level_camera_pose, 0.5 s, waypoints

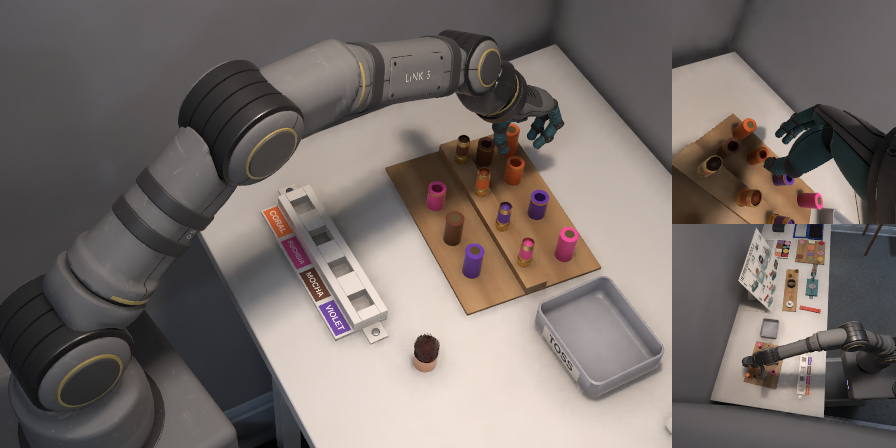R 233 1030 899, 0 100 0, 92 0 39, 31, tips 13 17 104, 20 60 106, 5 61 105. Base. Camera 1107, 1 80 60, 100 -1 0
R558757475500600500592500539031t500500500i500500500m500500500 B500500500

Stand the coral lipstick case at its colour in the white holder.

R558767475t500502500i500498500m500499500
